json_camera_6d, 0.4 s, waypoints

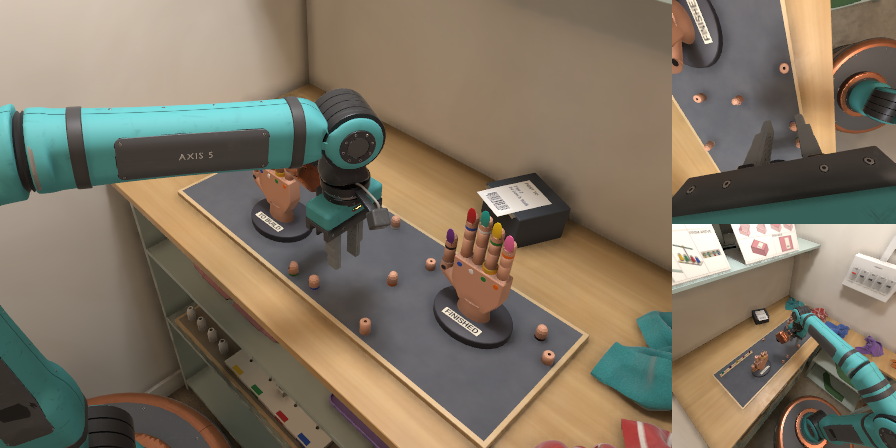R 12 46 896, 0 75 66, -72 46 -52, 31. Camera 1604, 0 -75 -66
{"arm": {"position": [0.012, 0.046, 0.896], "rotation": [0.695, 0.475, -0.539, -0.719, 0.456, -0.525], "gripper": 0.031}}

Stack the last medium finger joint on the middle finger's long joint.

{"arm": {"position": [0.047, 0.137, 0.898], "rotation": [0.695, 0.468, -0.546, -0.719, 0.455, -0.525], "gripper": 0.031}}
